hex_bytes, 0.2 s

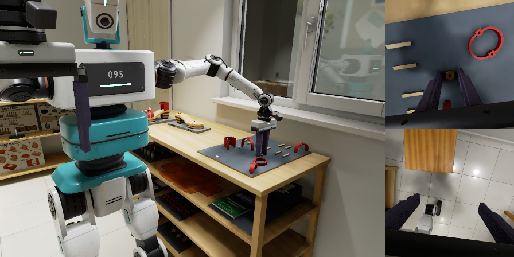R -239 153 379, 0 100 0, -76 0 -65, 128. L 334 452 1155, 0 100 0, -79 0 -61, 34. Base. Camera 472, 0 28 96, 100 -1 0

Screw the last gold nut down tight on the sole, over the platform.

8008008008008008000008008008007FE80181AFFF800800800
